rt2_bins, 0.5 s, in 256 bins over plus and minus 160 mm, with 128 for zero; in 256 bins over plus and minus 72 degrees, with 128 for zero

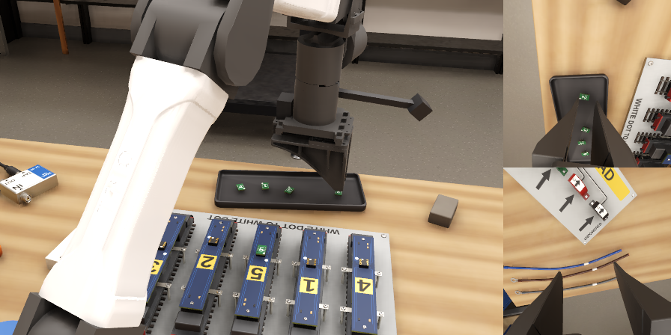R 399 -294 119, -2 2 -100, 2 100 2, 75. L 474 97 35, 0 0 -100, -99 11 0, 24. Camera -162 121 436, 84 13 -53, 17 -99 1

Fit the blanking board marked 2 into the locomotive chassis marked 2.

0 128 128 128 128 128 128 0 130 128 119 128 126 128 174
